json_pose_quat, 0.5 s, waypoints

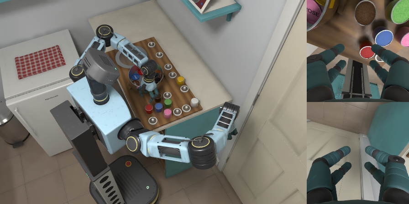R 482 -379 149, 10 0 -99, 0 100 0, 26, tips 19 -21 131, 19 21 131, -19 21 131, -19 -21 131. L 350 76 115, -11 -1 -99, 19 -98 -1, 49, tips 19 32 131, 19 -33 131, -19 -32 131, -19 33 131. Base. Camera -180 -681 1337, 35 47 -81, 77 -64 -4
{"right": {"position": [0.482, -0.379, 0.149], "rotation": [0.052, -0.002, 0.999, 0.000], "gripper": 0.026, "thumb": [0.019, -0.021, 0.131], "index": [0.019, 0.021, 0.131], "middle": [-0.019, 0.021, 0.131], "ring": [-0.019, -0.021, 0.131]}, "left": {"position": [0.350, 0.076, 0.115], "rotation": [0.002, 0.994, 0.095, -0.057], "gripper": 0.049, "thumb": [0.019, 0.032, 0.131], "index": [0.019, -0.033, 0.131], "middle": [-0.019, -0.032, 0.131], "ring": [-0.019, 0.033, 0.131]}, "base": [0.000, 0.000, 0.000]}

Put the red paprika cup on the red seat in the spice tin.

{"right": {"rotation": [0.052, -0.002, 0.999, 0.001], "thumb": [0.019, -0.021, 0.130], "index": [0.019, 0.021, 0.130], "middle": [-0.019, 0.021, 0.130], "ring": [-0.019, -0.021, 0.130]}, "left": {"position": [0.305, 0.037, 0.103], "rotation": [0.007, 0.989, 0.141, -0.040], "thumb": [0.019, 0.033, 0.131], "index": [0.019, -0.032, 0.131], "ring": [-0.019, 0.032, 0.131]}}
